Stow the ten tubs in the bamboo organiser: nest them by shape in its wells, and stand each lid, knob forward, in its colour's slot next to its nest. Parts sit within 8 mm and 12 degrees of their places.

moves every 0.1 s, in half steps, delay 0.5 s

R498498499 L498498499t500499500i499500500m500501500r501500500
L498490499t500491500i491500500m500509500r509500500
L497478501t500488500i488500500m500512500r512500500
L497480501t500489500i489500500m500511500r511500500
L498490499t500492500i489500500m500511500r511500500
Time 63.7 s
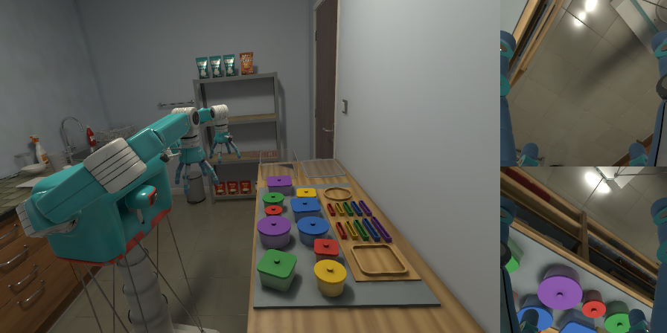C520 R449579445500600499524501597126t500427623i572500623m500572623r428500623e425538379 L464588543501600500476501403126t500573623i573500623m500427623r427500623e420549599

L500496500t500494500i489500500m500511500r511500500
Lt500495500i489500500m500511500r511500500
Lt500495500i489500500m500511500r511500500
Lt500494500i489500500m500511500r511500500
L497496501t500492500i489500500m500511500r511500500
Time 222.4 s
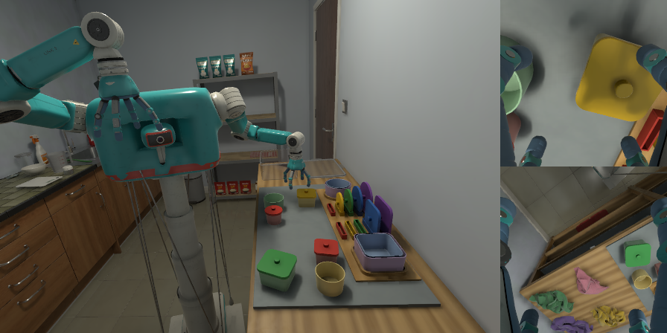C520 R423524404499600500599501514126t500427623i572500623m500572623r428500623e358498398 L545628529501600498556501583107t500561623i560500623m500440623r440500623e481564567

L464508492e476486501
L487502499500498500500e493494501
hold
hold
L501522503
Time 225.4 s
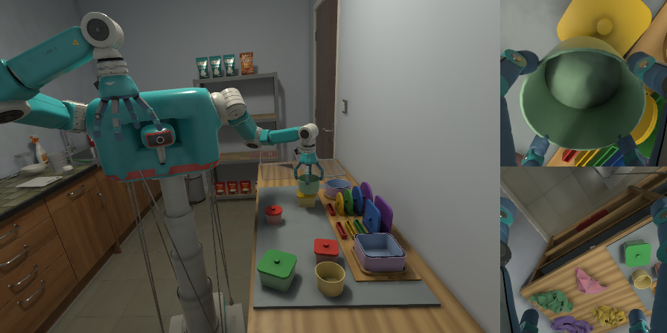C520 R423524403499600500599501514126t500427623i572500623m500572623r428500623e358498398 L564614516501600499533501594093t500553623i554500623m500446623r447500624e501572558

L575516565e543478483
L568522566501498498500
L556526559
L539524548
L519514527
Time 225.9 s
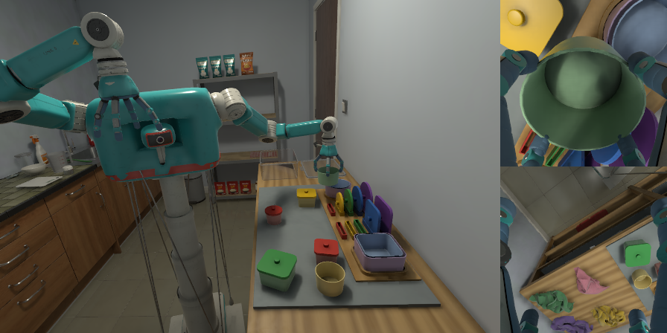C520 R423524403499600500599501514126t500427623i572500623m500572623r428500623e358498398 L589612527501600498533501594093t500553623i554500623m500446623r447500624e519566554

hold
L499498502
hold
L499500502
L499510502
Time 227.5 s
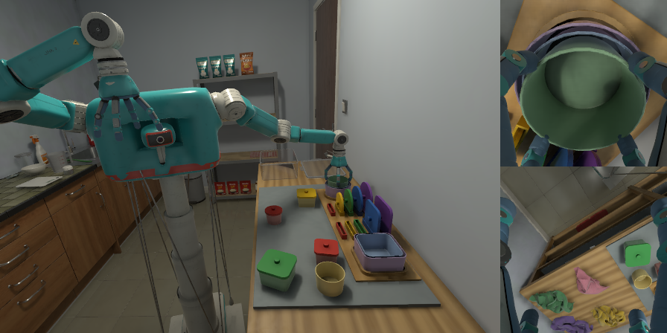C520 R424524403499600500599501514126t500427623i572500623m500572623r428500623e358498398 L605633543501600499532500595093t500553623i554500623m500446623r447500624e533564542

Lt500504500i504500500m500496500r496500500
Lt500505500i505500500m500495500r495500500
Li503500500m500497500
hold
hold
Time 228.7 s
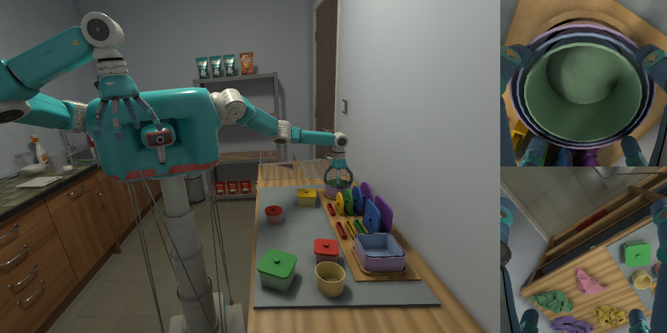C520 R423524404499600500599501514126t500427623i572500623m500572623r428500623e358498398 L605634543501600500532500595107t500560623i560500623m500440623r440500624e533565542

L452478474498518499500m500511500
L439488469497524501500i489500500m500511500r511500500
L437494468497526501500t500496500i489500500m500511500r511500500
L438496466497526501500t500497500i489500500m500511500r511500500e450516523
L436498466497526501500t500496500i488500500m500512500r511500500
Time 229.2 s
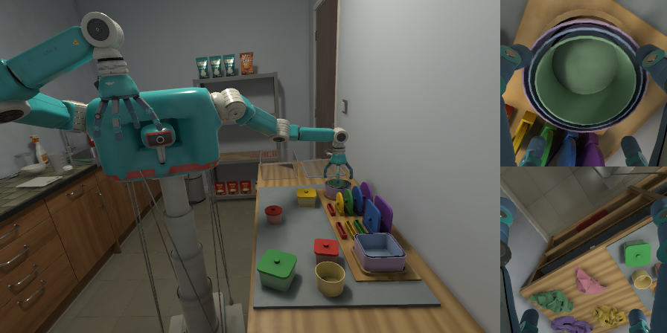C520 R423524403499600500599501514126t500427623i572500623m500572623r428500623e358498398 L604628542501600500534500594106t500559623i560500623m500440623r440500624e531563546

L436498466497524501500t500494500i488500500m500512500r512500500
L436498466497524501500t500490500i488500500m500512500r513500500
L436498466499526502500t500488500i487500500m500513500r513500500
L438500466500526500500t500488500i487500500m500513500r513500500
L438500466498526499500t500487500i494500500m500506500r507500500
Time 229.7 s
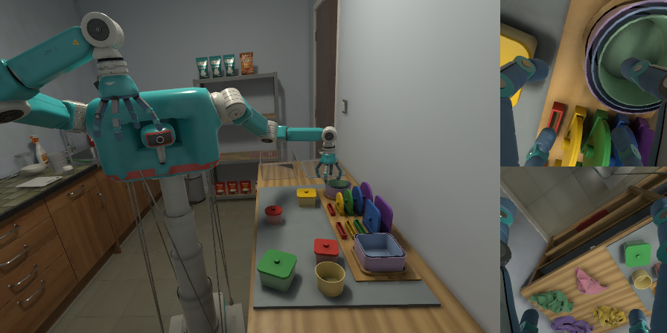C520 R423524404499600500599501514126t500427623i572500623m500572623r428500623e358498398 L586625533501600498556501583074t500546623i542500624m500458623r458500624e515567556

L436500466497526501500t500490499i497500499m500503499r503500499e459506510
L438502466497526501500t500495498i492500497m500508497r508500497e463508507
L437502468497526501500t500497500i497500500m500503500r502500500e465504507
L435502468497524501500t500498500i496500499m500504499r504500499
L436502466497524501500t500494498i493500497m500507497r508500497
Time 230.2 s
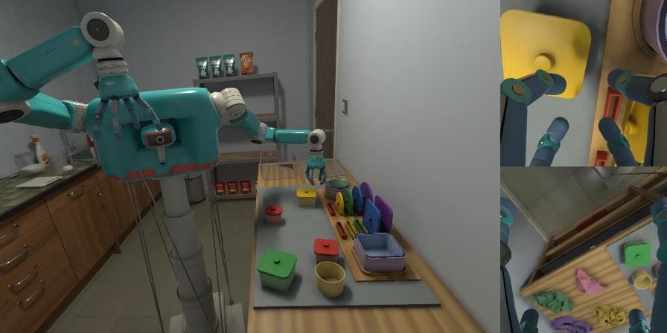C520 R423524404499600500599501514126t500427623i572500623m500572623r428500623e358498398 L571625524501600498572501569045t500533623i526500624m500474624r474500624e506568560

L436504466499526502500t500499500i500500501m500500501r501500500
L438504466499526502500t500497499i495500498m500504498r504500498
L438504466497526501500t500501502i505500502m500495502r495500502e473504502
L437504468498526499500e472506500
L435506468498524499500t500501501r495500502e474504500
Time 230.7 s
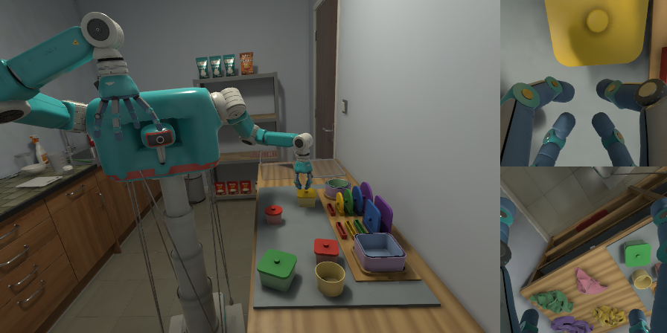C520 R423524404499600500599501514126t500427623i572500623m500572623r428500623e358498398 L553626515500600496587502549029t500523623i519500623m500481623r480500623e495568562

L435506468497526501500e479502498
L437506468499526502500e482504497
L443508471500524500500
L452510474497518501500
L464508481497514501500
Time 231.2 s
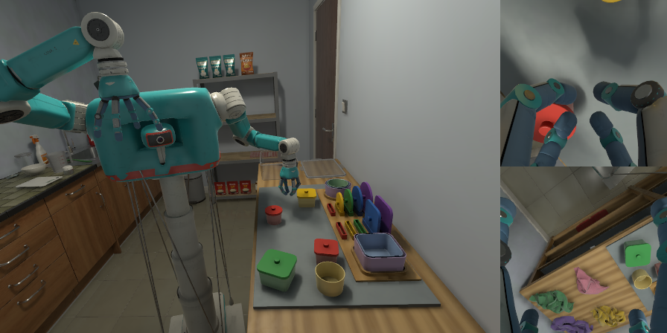C520 R423524403499600500599501514126t500427623i572500623m500572623r428500623e358498398 L535627506498600495596503526026t500521623i518500622m500481622r482500622e488569563

L480504490
L494500498500502500500
hold
hold
hold
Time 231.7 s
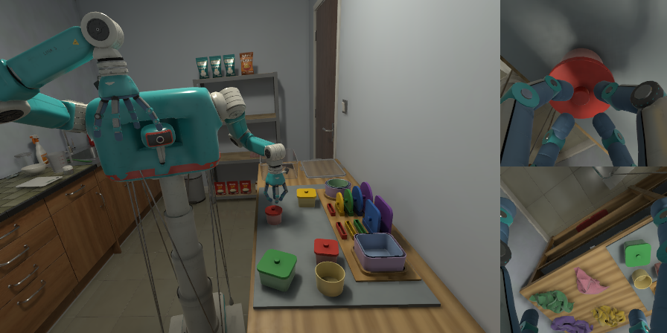C520 R423524403499600500599501514126t500427623i572500623m500572623r428500623e358498398 L519630497497600494600503504028t500521623i521500623m500479623r480500623e484570563

hold
L502498501
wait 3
L501520498
L501538496t500496500i496500500m500504500r504500500e492516488
L501538498t500495500i490500500m500510500r505500500
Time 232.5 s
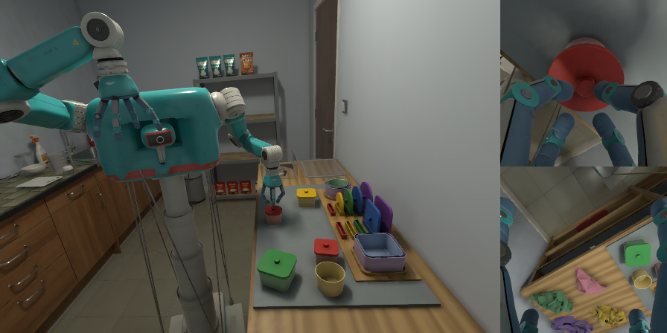C520 R423524404499600500599501514126t500427623i572500623m500572623r428500623e358498398 L517631496497600494600503501028t500521623i521500623m500479623r480500623e483570563

L500528500t500495500i495500500m500505500r505500500
L500514500498500499500t500495500i494500500m500505500r505500500
Lt500495500i499500500m500501500r505500500
L497504501499500502500t500495498i491500496m500510496r509500496
L498504499t500485491i477500485m500525484r524500485
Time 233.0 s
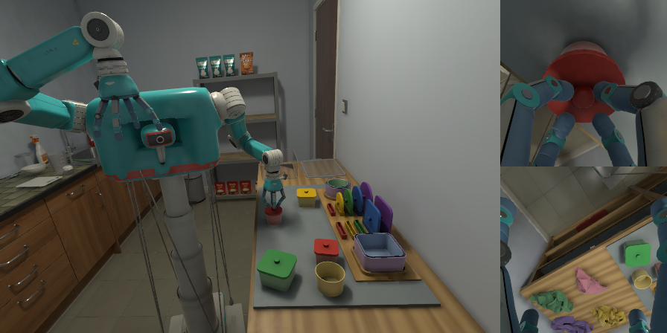C520 R423524404499600500599501514126t500427623i572500623m500572623r428500623e358498398 L517636495497600494600503501025t500519623i519500623m500481623r481500623e483572561

L499498502t500477483i466500472m500536470r535500471
L503488499500502500500i466500472m500536470
L515470489503504493500t500476483i465500471m500536469r535500470
L529460477507508483500t500476482i465500470m500537469r535500470
L543470468510512476500m500537468e542524476
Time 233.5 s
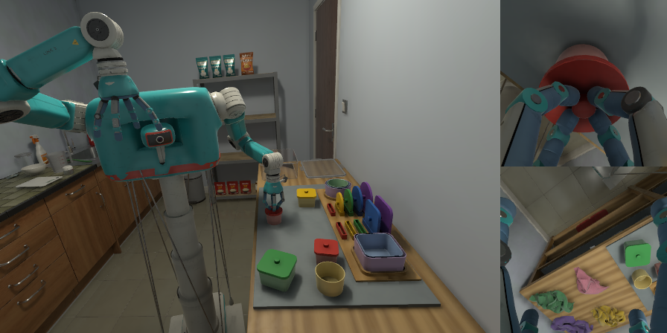C520 R423524403499600500599501514126t500427623i572500623m500572623r428500623e358498398 L517638495497600494600503501014t500513623i513500623m500486623r485500623e482572561

L552482463512516470500e548530467
L553490465512518470500e548526467
L555492470512516470500
L553494476513516468500
L551496482513516468500
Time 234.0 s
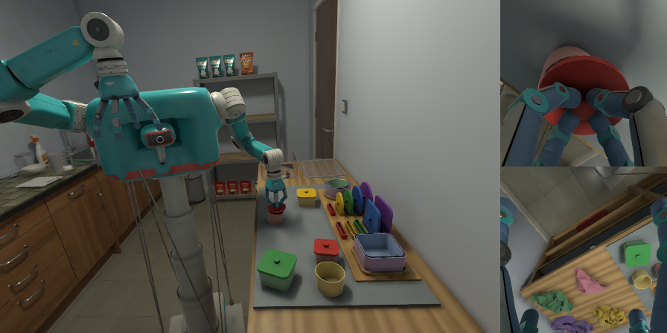C520 R423524404499600500599501514126t500427623i572500623m500572623r428500623e358498398 L523632491508600498600492495012t500513622i512500622m500487622r486500622e489575558

L550496488513516468500
L551496490511518468500e526500489
L551498497510518470500
L551500503512516470500
L551500508513516468500
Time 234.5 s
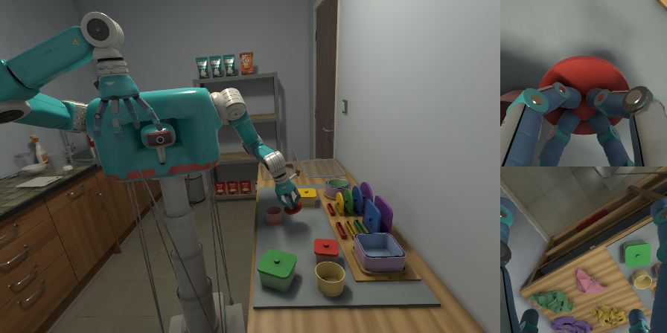C520 R423524404499600500599501514126t500427623i572500623m500572623r428500623e358498398 L537630483534594505592468479012t500513622i512500622m500487622r486500622e499579552

L549500511513518468500
L547502517512518470500
L547502523512516470500
L547502528511516468500
L547504532511516468500i465499469r535499469e500484515
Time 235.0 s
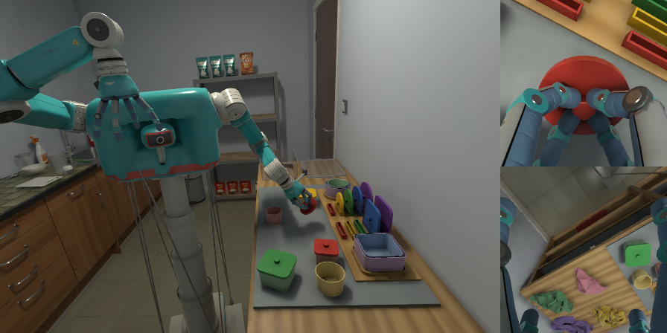C520 R423524404499600500599501514126t500427623i572500623m500572623r428500623e358498398 L552630482561579508575446461012t500513622i512500622m500487622r486500622e507578549

L547504538512516470500e498484514
L546504542512516470500
L544504546512518470500i465499470m501537468r535499470
L544506550512516470500i465499470m501537468r535499470
L536518545510514474500i465499470m501537468r535499470
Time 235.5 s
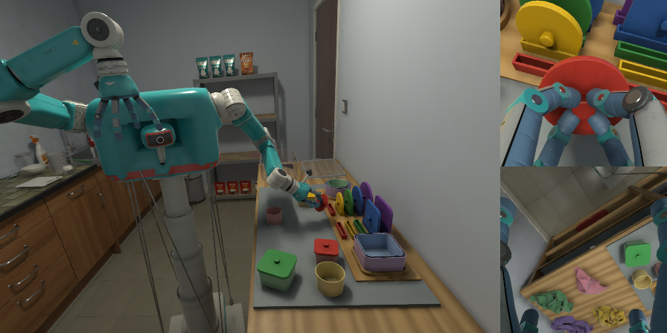C520 R423524403499600500599501514126t500427623i572500623m500572623r428500623e358498398 L566631487583556504548433444012t500513622i512500622m500487622r486500622e512574552

L526526536507510481500i465499470m501537468r535499470
L513518520504506491500i465499470m501537468r535499470
Li465499470m501537468r535499470
Li465499470m501537468r535498470
Li465498470m501537468r535498470
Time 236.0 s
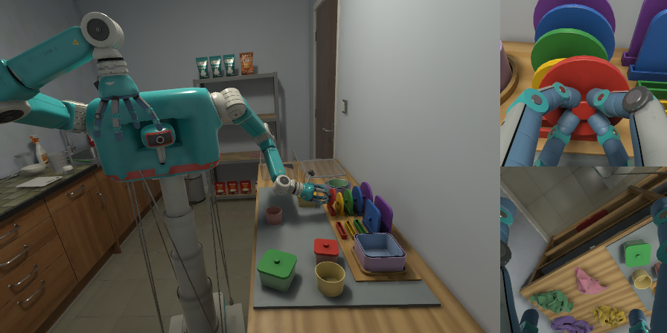C520 R423524404499600500599501514126t500427623i572500623m500572623r428500623e358498398 L579632499595531496519431431012t500513622i512500622m500487622r486500622e512569556

L500498500i465498470m501537468r535498470
L500506500499498497500i465498470m501537468r535498470
L500514500499496497500i465498470m501537468r535498470
L500514500501496498500i465498470m501537468r535498470
L502508501i465498470m501537468r535498470
L504504500i465498470m501537468r535498470
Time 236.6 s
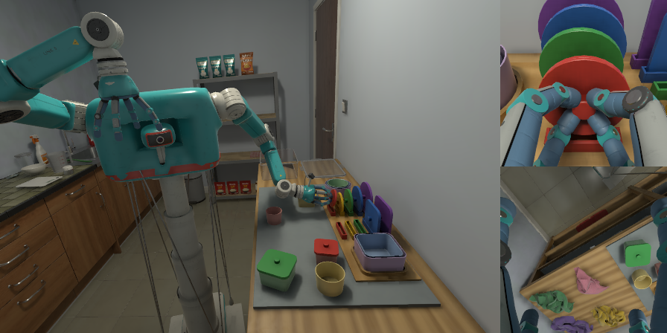C520 R423524403499600500599501514126t500427623i572500623m500572623r428500623e358498398 L581636503597525492512432428012t500513622i512500622m500487622r486500622e512570555

L506502500i465498470m501537468r535498470
L502502501i465498470m501537468r535498470
L497504501499500497500i465498469m501536468r535498470
L495512502497500490500i465498469m501536468r535498470
L491516501498500484500i465498470m501536469r535498470
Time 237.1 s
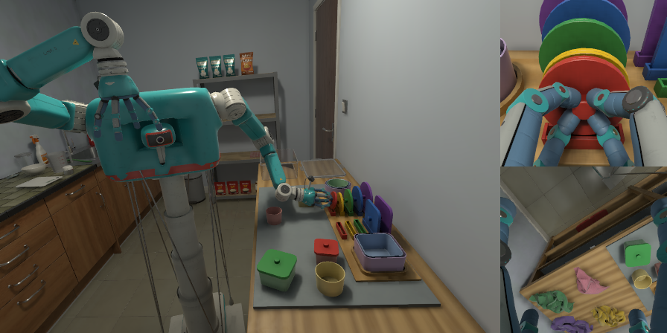C520 R423524403499600500599501514126t500427623i572500623m500572623r428500623e358498398 L581639503597523495513431428012t500513622i512500622m500487622r486500622e511573552

L494510500500500489500i465498469m501537468r535498470
Li465498469m501537468r535498470
Li465498470m501536469r535498470
Li465498470m501536469r535498470
Lt500481488i471498479m501530478r529498479
